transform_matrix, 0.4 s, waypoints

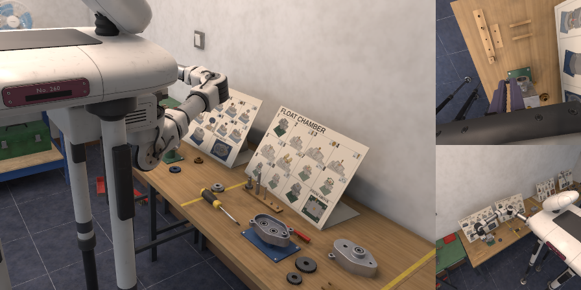R 536 484 168, 0 0 -100, 100 0 0, 8. Base. Camera -163 -848 753, 56 71 -43, 80 -60 6
matrix: 0.000 1.000 0.003 0.536 1.000 0.000 0.004 0.484 0.004 0.003 -1.000 0.168; gripper: 0.008
base: 0.000 0.000 0.000

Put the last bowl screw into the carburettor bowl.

matrix: 0.000 1.000 -0.001 0.560 1.000 0.000 -0.002 0.385 -0.002 -0.001 -1.000 0.195; gripper: 0.005
